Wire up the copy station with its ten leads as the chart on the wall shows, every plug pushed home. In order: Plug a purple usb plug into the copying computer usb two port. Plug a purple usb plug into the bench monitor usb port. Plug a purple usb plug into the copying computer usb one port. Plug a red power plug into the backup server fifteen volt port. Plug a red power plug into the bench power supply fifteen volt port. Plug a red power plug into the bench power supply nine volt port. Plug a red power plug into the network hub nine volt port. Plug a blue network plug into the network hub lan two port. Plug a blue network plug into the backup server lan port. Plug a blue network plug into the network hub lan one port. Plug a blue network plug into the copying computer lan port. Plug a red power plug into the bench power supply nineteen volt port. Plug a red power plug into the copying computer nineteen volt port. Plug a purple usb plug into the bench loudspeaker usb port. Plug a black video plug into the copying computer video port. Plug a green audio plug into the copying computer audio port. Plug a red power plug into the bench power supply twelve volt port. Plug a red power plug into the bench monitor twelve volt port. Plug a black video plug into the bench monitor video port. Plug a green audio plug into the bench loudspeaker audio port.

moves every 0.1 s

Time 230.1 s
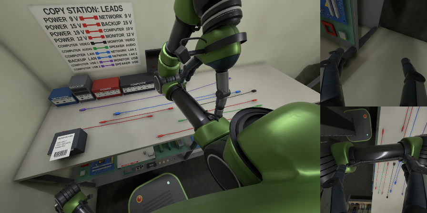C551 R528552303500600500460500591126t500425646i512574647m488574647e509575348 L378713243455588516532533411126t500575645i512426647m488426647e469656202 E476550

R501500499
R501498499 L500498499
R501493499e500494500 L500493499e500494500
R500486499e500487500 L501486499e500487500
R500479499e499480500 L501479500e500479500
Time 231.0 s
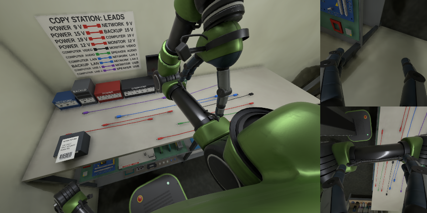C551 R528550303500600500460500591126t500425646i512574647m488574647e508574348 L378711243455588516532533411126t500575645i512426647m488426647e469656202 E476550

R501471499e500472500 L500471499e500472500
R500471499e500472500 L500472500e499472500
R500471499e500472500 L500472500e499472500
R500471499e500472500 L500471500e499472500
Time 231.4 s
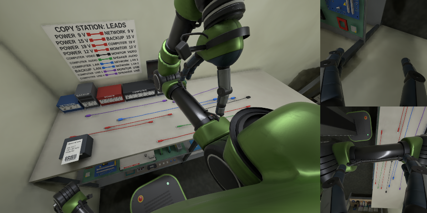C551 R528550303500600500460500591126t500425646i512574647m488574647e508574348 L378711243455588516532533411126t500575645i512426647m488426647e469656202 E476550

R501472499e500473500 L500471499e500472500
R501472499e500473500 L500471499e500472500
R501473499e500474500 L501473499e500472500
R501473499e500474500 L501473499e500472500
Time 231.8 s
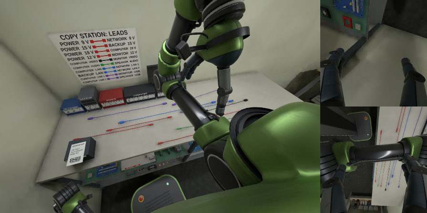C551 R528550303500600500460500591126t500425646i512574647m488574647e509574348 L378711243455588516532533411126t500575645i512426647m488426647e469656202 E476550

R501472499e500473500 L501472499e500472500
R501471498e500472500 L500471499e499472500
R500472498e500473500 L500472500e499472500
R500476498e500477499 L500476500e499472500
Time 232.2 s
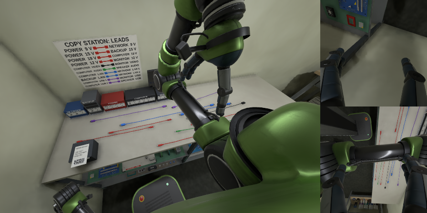C551 R528550303500600500460500591126t500425646i512574647m488574647e509574348 L378711243455588516532533411126t500575645i512426647m488426647e470656202 E476550

R500483499e500484499 L500483500e499476500
R501490499 L500490499
hold
R501498499
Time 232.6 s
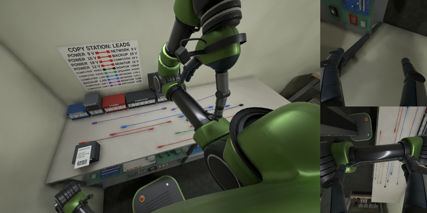C551 R528552303500600500460500591126t500425646i512574647m488574647e509576348 L378713243455588516532533411126t500575645i512426647m488426647e469656202 E476550

hold
hold
R500494497493499499500 L498494496499501500500
R501489496486498497500 L495488493498503499500
R500483496476498496500 L491481489496504499500
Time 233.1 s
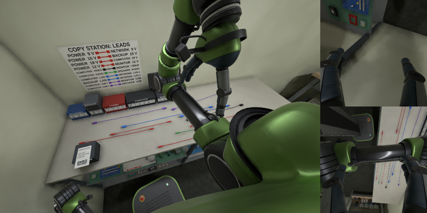C551 R528550303501600494459506591126t500425646i512574647m488574647e509577348 L377712242455588516532532411126t500575645i512426647m488426647e469656203 E476550

R500479497470497495500 L488476486495505498500
R498475498465498496500 L487472484494507498500
R497472500463498497500 L486467482494508498500
R495470503462499498500 L486464482494508498500
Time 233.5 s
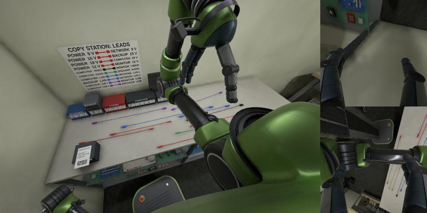C551 R528543301506591459457539582126t500425646i512574647m488574647e513584348 L373703237459590514526527407126t500575645i512426647m488426647e468657206 E476550

R494469507462500500500 L486461482494509498500
R493469511462501501500 L485460484494510498500
R492469514461503503500 L485458486494511499500
R491471517461504504500 L485458490495511500500
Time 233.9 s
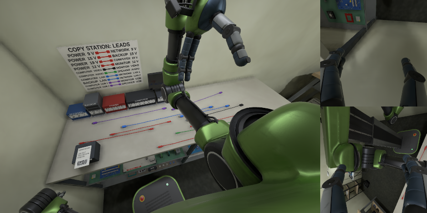C551 R526534303506570429457566562126t500425646i512574647m488574647e518593348 L369692233462592513517521404126t500575645i512426647m488426647e464658210 E476550

R490472520462506506500 L486457494496512501500
R490475523463508507500 L485457499497513502500
R491476525464511508500 L484458505498515503500
R491480527464513509500 L484459510499516505500
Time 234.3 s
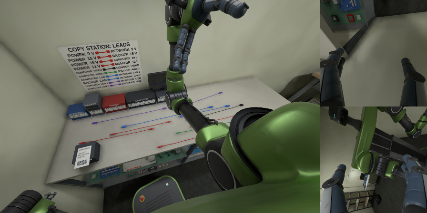C551 R522524309497534406455584532126t500425646i512574647m488574647e523604345 L364679231463592514503517401126t500575645i512426647m488426647e457659213 E476550

R492482528465515510500 L484461514500516506500
R493485529467517511500 L485463519501516507500
R494487530468518511500 L485464523502516508500
R495488533468519510500 L486467526502517508500
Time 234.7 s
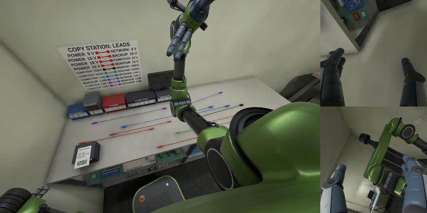C551 R519517320477491403448585504126t500425646i512574647m488574647e530616340 L358665237460589522482516403126t500575645i512426647m488426647e451660215 E476550

R495490536467520509500 L487469529502518507500
R496492541467520507500 L489472532501519506500
R496495545466519504500 L491474535500520505500
R497499550465517502500 L493477538499521505500
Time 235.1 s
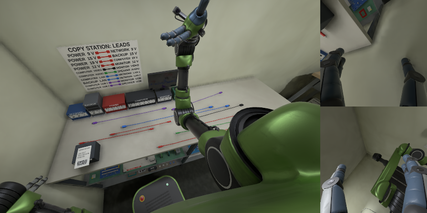C551 R517513333459455421439578487126t500425646i512574647m488574647e536627333 L354655248459586532461515409126t500575646i512426647m488426647e444660218 E476550

R497503554464515500500 L495480539498522504500
R496508557463512498500 L495483541498523504500
R494513558463510497500 L496486542497523503500t500502499
R493518559462506496500 L498488542497523502500t500503499
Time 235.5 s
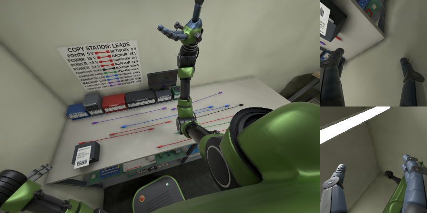C551 R516514350450431447437571468126t500425646i512574647m488574647e538636324 L353650259464585538443512418126t500573646i512426647m488426647e437660222 E476550

R493523558462504495500 L500490542496523502500
R493530558461502495500 L503491542496523501500t500504498
R494535557461501495500 L506493542495523501500
R494541555461501496500 L508493543495523500500t500500499
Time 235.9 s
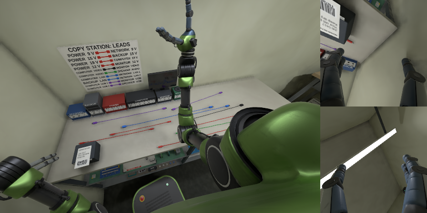C551 R513523373444418487438552441126t500425646i512574647m488574647e540644315 L354646275474587542423507437126t500577645i512426647m488426647e432658228 E476550

R495546553461500495500 L510494543495523500500t500499501
R494552549461500495500 L512495542495522500500
R495556546461500495500 L513496542495522500500t500499501
R496561541461500495500 L515497541494521500500
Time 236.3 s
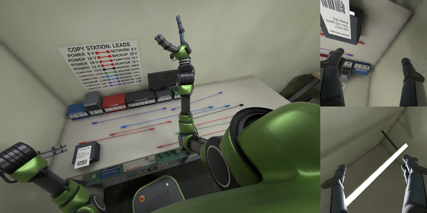C551 R511539391440423522440525424126t500425646i512574647m488574647e541649306 L358645289484590541409503458126t500576646i512426647m488426647e427657234 E476550

R497564537461501495500 L516497541494521500500
R498567533463503492500 L517497539494521500500
R500568529465506489500 L518497538494521500500
R503569524467508484500 L519498535494520500500
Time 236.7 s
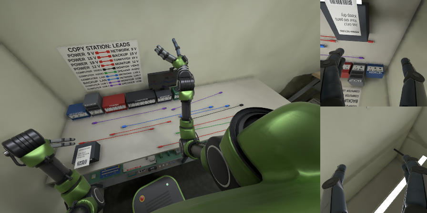C551 R510560403436443552439497421126t500425646i512574647m488574647e542652299 L363644302493593537402501480126t500575646i512426647m488426647e424655241 E476550

R507571521469510480500 L518498532495518500500
R511570516471510476500 L516499526496515500500
R515570511473510474500 L514499522496512500500
R519569506473509472500 L512499518497510500500
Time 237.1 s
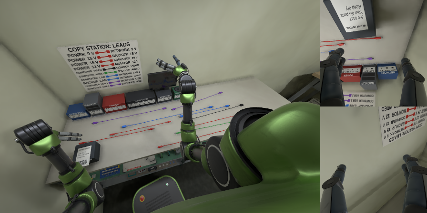C551 R513584410434480572429488431126t500425646i512574647m488574647e543654296 L369644312500595532400500499126t500575646i512426647m488426647e424653246 E476550

R522569501474508472500 L510499515497509500500
R526567495474507471500 L507498510
R529565490474505471500 L504499505
R532563484473504471500
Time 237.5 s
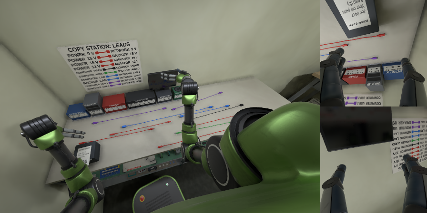C551 R521608410440522577420493440126t500425646i512574647m488574647e544654294 L372644316502596529400500506126t500575646i512426647m488426647e423652249 E476550

R534561478472503472500
R535558472472502473500
R537554467471500473500
R538550462470499474500
